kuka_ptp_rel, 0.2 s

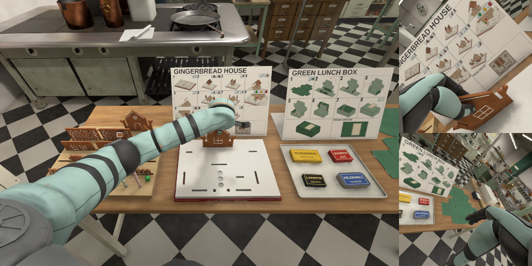R joints 129 107 -104 123 -126 98 -145, 395 -386 1277, -1 0 -100, 91 -42 -1, 81, tips 13 -10 103, 18 89 104, 3 90 105. L joints 50 27 -42 80 46 -102 104, 594 160 967, 5 -2 -100, -89 -45 -4, 2, tips 12 -31 104, 17 -44 106, 3 -46 105. Torso joints 352. Base. Camera 86 29 1485, 65 27 -71, 37 -93 -1

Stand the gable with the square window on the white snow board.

L: GRIP(0.0)
L: SET_thumb({thumb_x -1.8, thumb_y 11.6, thumb_z 4.4})
L: SET_index({index_x 0.3, index_y -7.8, index_z 3.2})
L: SET_middle({middle_x -0.6, middle_y -2.0, middle_z 0.9})
